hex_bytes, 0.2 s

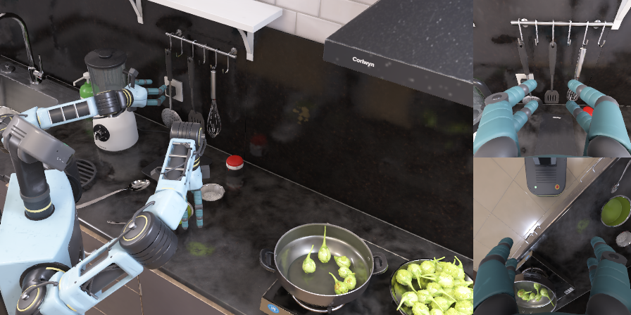R -112 1038 1173, 0 100 0, -16 0 99, 112, tips 19 -66 131, 19 66 131, -19 66 131, -19 -66 131. L -259 1015 1721, 55 26 79, 82 -1 -57, 45, tips 19 31 131, 19 -31 132, -19 -31 131, -19 31 131. Camera 1372, 1 60 80, 100 -1 0

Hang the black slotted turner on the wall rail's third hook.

7FC8048028008008000008008008008008008008008008008008008007FF7FF80580080080097D800800800800800800800800800800800800
